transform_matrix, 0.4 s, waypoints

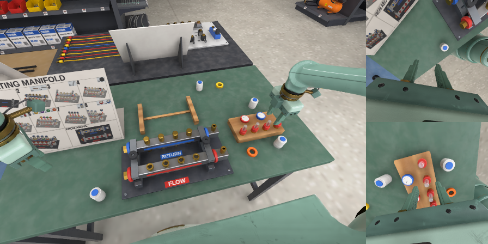R 435 -470 111, 1 0 -100, -100 2 -1, 43. L 372 305 221, 0 0 -100, -82 -58 0, 41. Base. Camera 105 -17 630, 59 -14 -79, -23 -97 0
right matrix: -0.015 -1.000 0.006 0.435 -1.000 0.015 0.004 -0.470 -0.004 -0.006 -1.000 0.111; gripper: 0.043
left matrix: 0.579 -0.815 0.000 0.372 -0.815 -0.579 0.001 0.305 -0.001 -0.001 -1.000 0.221; gripper: 0.041
base: 0.000 0.000 0.000

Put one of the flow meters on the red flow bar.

right matrix: -0.011 -1.000 0.010 0.438 -1.000 0.011 -0.002 -0.470 0.002 -0.010 -1.000 0.052
left matrix: 0.580 -0.815 -0.001 0.372 -0.815 -0.580 0.001 0.305 -0.002 0.000 -1.000 0.221
